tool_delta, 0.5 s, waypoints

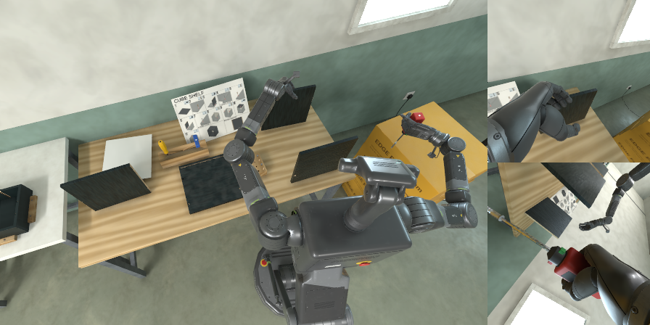R 757 944 800, -10 1 99, -99 3 -10, 0, tips 15 34 121, 21 53 123, 5 41 117, -12 48 119, -28 100 104. L 223 881 913, 63 77 13, 19 0 -98, 46, tips 15 -16 124, 21 -78 125, 4 -78 125, -12 -78 122, -28 -80 110. Base. Camera 2033, -1 86 51, 100 2 0

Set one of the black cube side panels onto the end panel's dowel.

R499500498t502532486i499477489m500498499r501496499 L501503499500500500501t500500500i500500500m500499500r500500500l500500500 B548499495
